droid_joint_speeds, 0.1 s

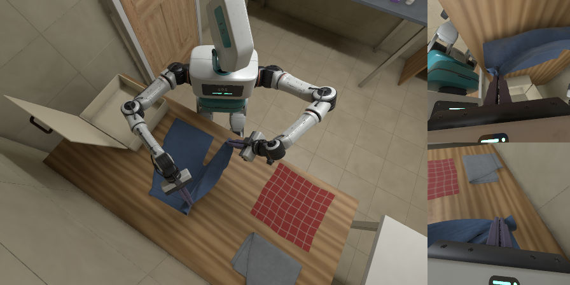R joints 101 36 -94 78 91 -55 11, 683 -128 173, 54 35 -76, 55 -84 0, 2. L joints 125 37 -117 91 -20 75 100, 401 54 236, -33 -60 -73, 88 -48 0, 4. Torso joints 269. Base. Camera 714 0 1119, -33 -3 -94, -6 100 -1

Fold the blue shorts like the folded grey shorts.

[0.16, 0.31, 0.04, 0.26, 0.04, -0.13, 0.05, 0.99, 0.21, -0.25, 0.15, 0.04, 0.19, -0.10, 0.31, 0.99, -0.005, 0.000, 0.000, 0.00]
